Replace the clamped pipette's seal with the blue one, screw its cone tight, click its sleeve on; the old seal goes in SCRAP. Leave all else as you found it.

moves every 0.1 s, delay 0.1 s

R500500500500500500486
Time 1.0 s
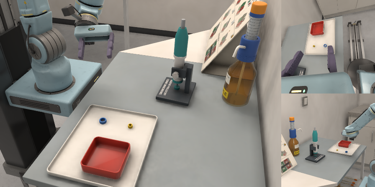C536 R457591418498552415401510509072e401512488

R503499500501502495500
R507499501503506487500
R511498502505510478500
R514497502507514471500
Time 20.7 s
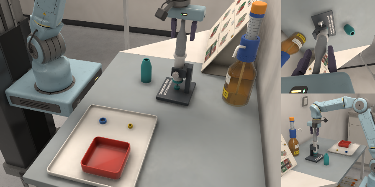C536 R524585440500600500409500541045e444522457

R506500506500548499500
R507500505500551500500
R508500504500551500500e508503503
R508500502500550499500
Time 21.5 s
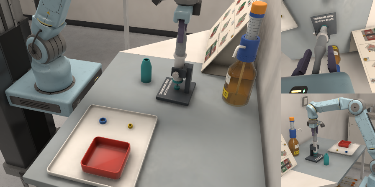C536 R531584442500600500546500589045e452524462

R507500494500553499500
R505500493500553500500
R504500491500555500500
R502500491500555499500
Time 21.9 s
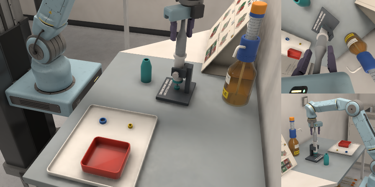C536 R533584440500600499593501536045e455525464

R500500490500554499500
R498500490500556499500
R496501491500556500500
R494500493501555500500
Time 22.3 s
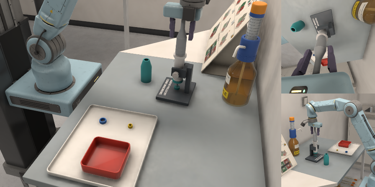C536 R533585436500600499589500454045e457526466

R493500494501553499500
R492500495500553499500
R491500497500553500500
R491500498500551500500e496497506
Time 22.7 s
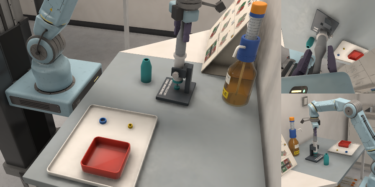C536 R530585433500600500517500402045e457525471

R492499500500545499500
R493499501500537499500
R496500502500524500500
R499500501500512500500
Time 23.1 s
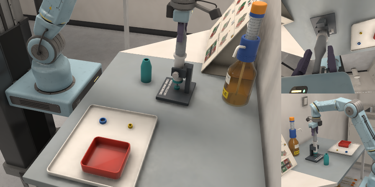C536 R527584433500600500463500407045e456524473

R500501502500505500500
R501502504
R501502503
hold
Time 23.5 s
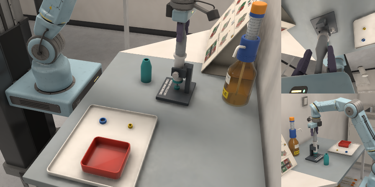C536 R527585434500600500459500409045e456524474

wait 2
R500500500500500500460
R500500500500500500460
R500500500500500500460
R500500500500500500462
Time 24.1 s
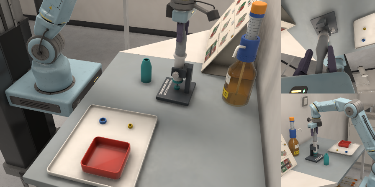C536 R527585435500600500459500409032e456524474

R500500499
hold
R501500499499496500500
R502500499499487500500
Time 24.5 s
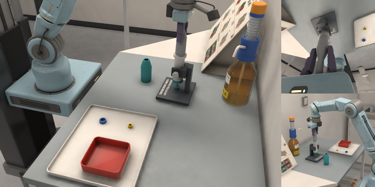C536 R527585435500600500460500409029e456524474

R503500499500475500500
R505500499500463500500
R506500500499454501500
R507500501499450501500
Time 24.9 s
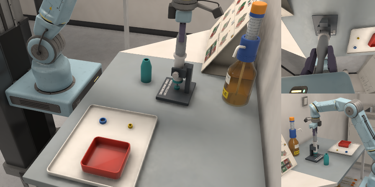C536 R529585434500600500503500400029e456525471

R507500502500447500500
R506500504500446500500
R505500505500446500500
R504500506500446500500
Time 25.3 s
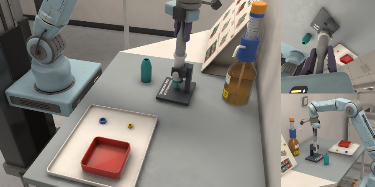C536 R531585436500600500575500434029e456525467

R503500507500447501500
R501501507500446501500
R500501507500446501500
R498501507500446501500
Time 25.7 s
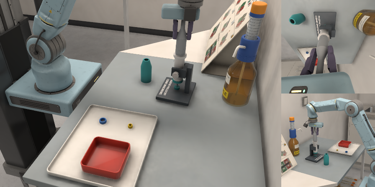C536 R532585438500600500600500499029e455525466

R497501507499446501500
R496501506499447501500
R495501505499448501500e492498492
R494501503499449501500
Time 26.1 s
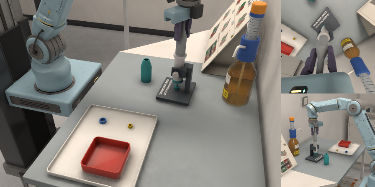C536 R531585441501600500562500579029e452524462

R494501502499448501500
R494501501499448501500
R494501500499448501500
R494501498499449501500
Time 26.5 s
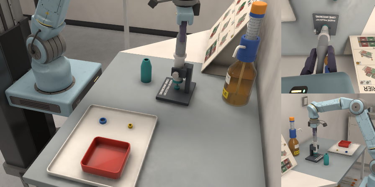C536 R529585442500600500497500600029e449523460

R495501497499449501500
R495501496499450500500
R496501496500453500500
R498502496500457500500
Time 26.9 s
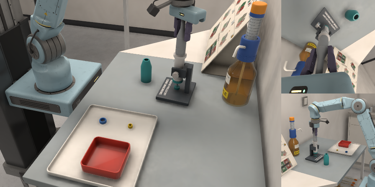C536 R526585440500600500422500563029e446523457

R499502497500468500500
R500502498500480500500
R500502499500490500500
hold
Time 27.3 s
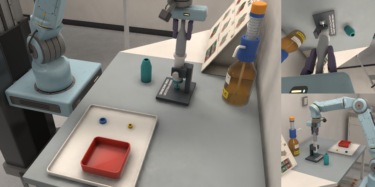C536 R525585439500600500403500525029e445523455

hold
R501502500500500500516
hold
hold
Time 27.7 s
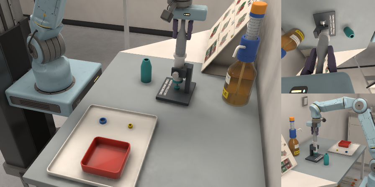C536 R525585439500600500403500524035e445523455

R501501500
R501500500500501500500
R498499501
R496498501500502500500
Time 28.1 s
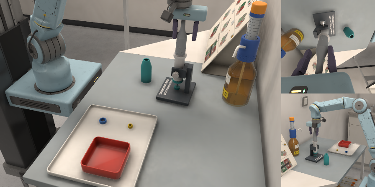C536 R525585439500600500403500524045e445523455

R497498502500510500500
R500499503500521500500
R503500505500534499500
R505500507500545499500
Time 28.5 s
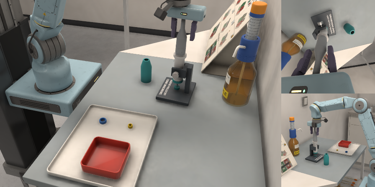C536 R524584441500600500415500552045e445522457

R506500507500550500500
R507499505500550500500
R508500503500551500500
R509500502500551500500
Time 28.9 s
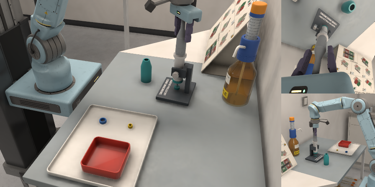C536 R527584443500600500466500594045e447522460

R509500500500551500500e509503502
R509500498500551499500e509504501
R509500496500553499500
R508500495500553500500
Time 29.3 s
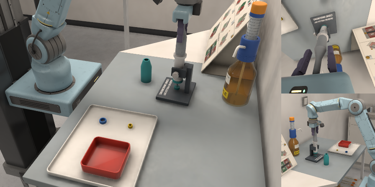C536 R531584442500600500551500586045e452524462

R506500494500554500500
R505501492500554500500
R503500491500555499500
R502500490500554499500
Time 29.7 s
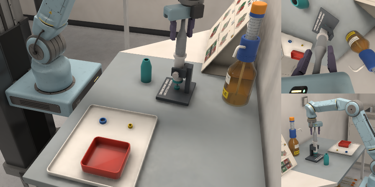C536 R534584440500600500595500530045e455526464

R499499490500555500500
R497500491500555500500
R495500492500555499500
R494500493500554499500
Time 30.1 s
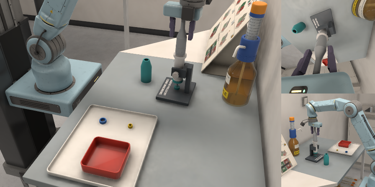C536 R533584435500600499580500440045e457526467

R493501494500553499500
R492500496500553500500
R491499497500552500500
R491500499500550499500
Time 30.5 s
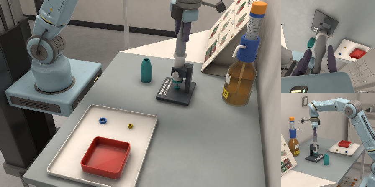C536 R529584433499600500511500401045e457526471

R492500501500542499500e494496505
R494500501500533499500
R496500500500521500500
R499500502500509500500
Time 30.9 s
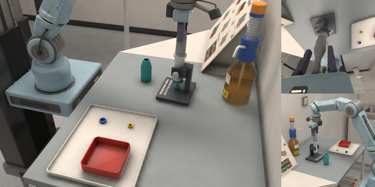C536 R527584433500600500462500408045e455524473

R501501503
R502502504500501500500
hold
hold
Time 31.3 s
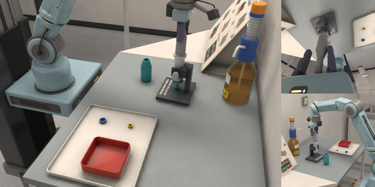C536 R527585435500600500459499409045e456524474

hold
R500500500500500500460
R500500500500500500460
R500500500500500500460
R500500500500500500468
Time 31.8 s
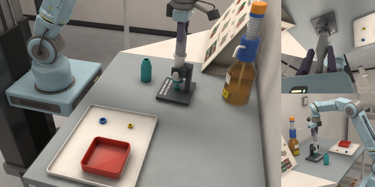C536 R527585435500600500459500409030e456524474

hold
hold
R500500499500497500500
R501500499500489500500
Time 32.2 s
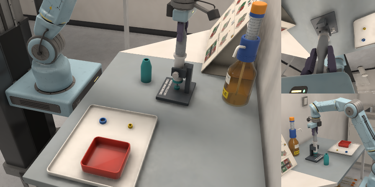C536 R527585435500600500459500409029e456524474

R502500499500478500500
R504500499500466500500
R505500499500456501500
R506500501500450501500
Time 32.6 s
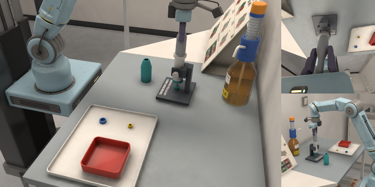C536 R529585434500600500499500400029e456525471

R506500502500447501500
R506500503500447501500
R505500504500446501500
R504500505500446501500
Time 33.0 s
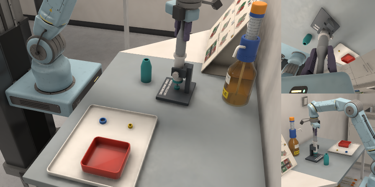C536 R531585436500600500572500430029e456525467

R503500506500446501500
R502501506500447501500
R500501507499446501500
R499501507499445501500
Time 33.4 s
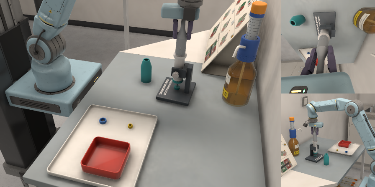C536 R532585438500600500600500494029e455525465

R498501506500445501500
R496501505500447501500
R496501505499449501500
R495501504499448501500
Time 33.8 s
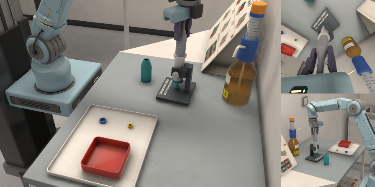C536 R531584441501600500565499576029e452524463

R494501503499447501500
R494501501499449501500e492498491
R494501500499449501500
R494501499499449501500
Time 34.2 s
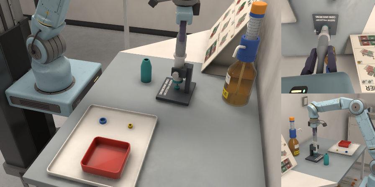C536 R528584442500600501492499600029e448523459

R495501498499449501500
R495501497499450501500
R496501496499452500500
R497502496500455500500
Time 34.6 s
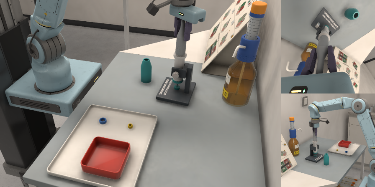C536 R526584440500600500425500566029e446523457

R498502497500465500500
R499502498500478500500
R500502499500489500500
R500502500500496500500
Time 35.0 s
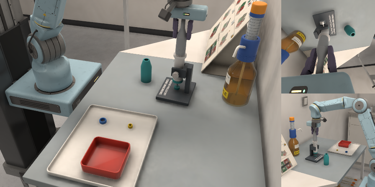C536 R525584439500600500404500528029e445523455

hold
hold
R500502501500500500517
hold
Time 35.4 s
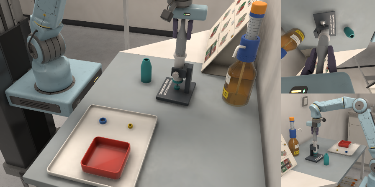C536 R525584439500600500403500524029e445523455

hold
R501500500
R500499500
R497498501
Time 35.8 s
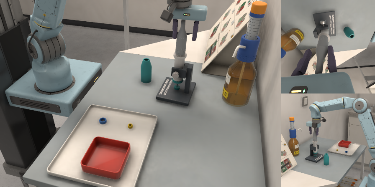C536 R525585439500600500403500524046e445523455

R495497502500504500500
R498498502500513500500
R501500504500525500500
R504500506500538500500
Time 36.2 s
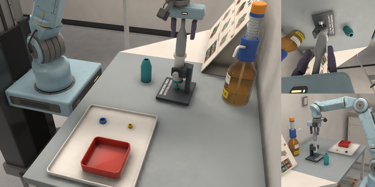C536 R524584440500600500405500533046e444522456

R505500507500547500500
R507500505500549500500
R507500504500550499500
R508500503500550499500
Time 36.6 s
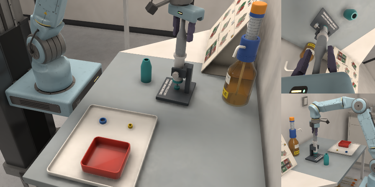C536 R526584442500600500445500584046e447522459

R509499501500550500500
R509500500500552500500
R509501498500553500500
R508500496500553500500
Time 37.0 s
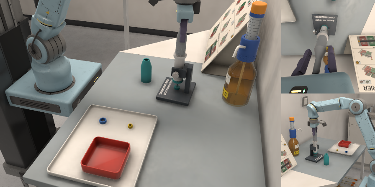C536 R530584443500600500530500595046e452524463

R508500494500552499500e508504501
R506500493500553499500
R504500491500554500500
R503500491500555500500
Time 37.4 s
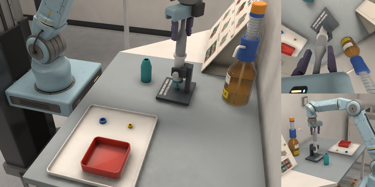C536 R533584440500600500589500545046e455526464

R501500490500556499500
R499500490500555499500
R497500491500556499500
R495500492500556500500
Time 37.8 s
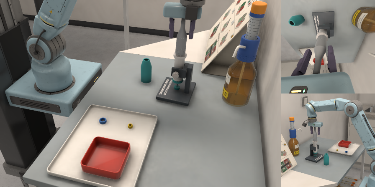C536 R533584436500600499593500462046e457526467

R493500493501554500500
R492500494500553499500
R491500496500553499500
R491500499500551499500
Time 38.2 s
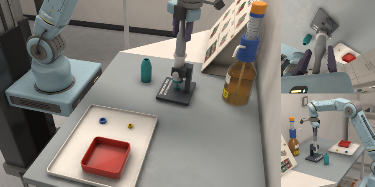C536 R530584433500600499535500406046e457525470

R492500499500548500500
R493499501500540500500
R495500501500530500500
R497500502500517499500e496498501
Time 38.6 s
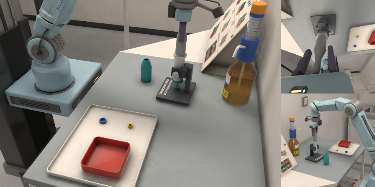C536 R527584433499600500469500405046e456525474

R500501502500507500500
R501501502
R502502503500500500500
hold
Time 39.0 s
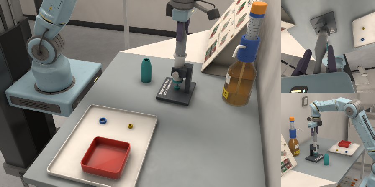C536 R527584434499600500459500409046e456524473

hold
hold
R500500500500500500460
R500500500500500500460
R500500500500500500460
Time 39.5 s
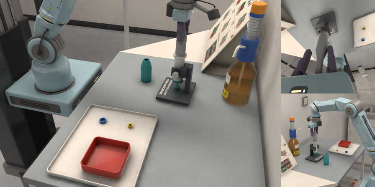C536 R527584434500600500459500409039e456524474

R500500500500500500466
R499500499
hold
R500500499500495500500
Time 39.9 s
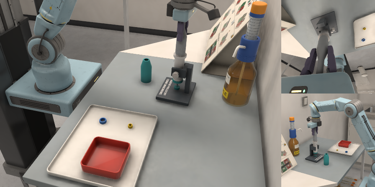C536 R527584435500600500459500409029e456524474

R501500499500486500500
R503500499500474500500
R504500499500462500500
R505500500500454500500
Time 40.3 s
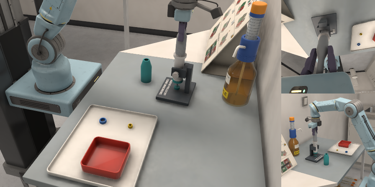C536 R528584434500600500487500401029e456525472

R506500501500449501500
R506500502499447501500
R505500503500445500500
R504500504500446500500
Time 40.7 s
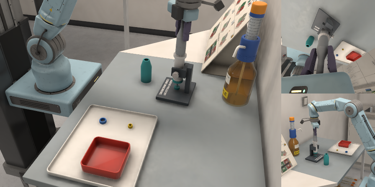C536 R531584435500600500560500420029e456525468

R503500505499446501500
R502501506499447501500
R501501506500446501500
R500501506500445501500
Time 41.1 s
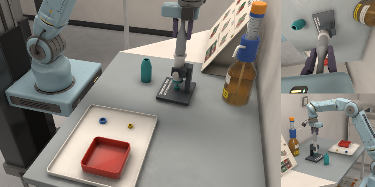C536 R532584438500600500599500490029e455525466

R498501506500445501500
R497501506499445501500
R496501505499447501500
R495501504499448501500e493498492
